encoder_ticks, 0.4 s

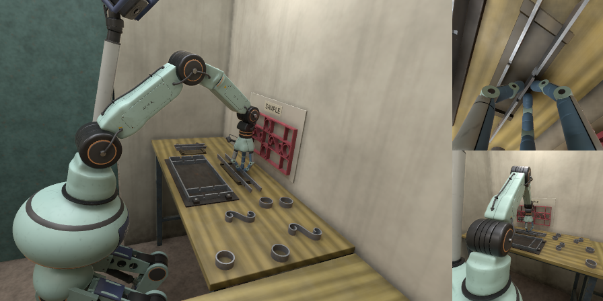R joints -25 32 83 -7 54 17, 502 238 27, 0 0 -100, 98 21 0, 15, tips 0 -15 146, 13 7 147, -14 9 146. Torso joints 105. Base. Camera 209 -833 507, 18 92 -34, 98 -17 8
1761,2416,2994,1971,2658,2237,15,0,-15,146,13,7,147,-14,9,146,105,0,0,2048

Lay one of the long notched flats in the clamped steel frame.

1762,2420,2995,1971,2653,2236,5,0,-14,147,7,4,146,-8,5,146,105,0,0,2048
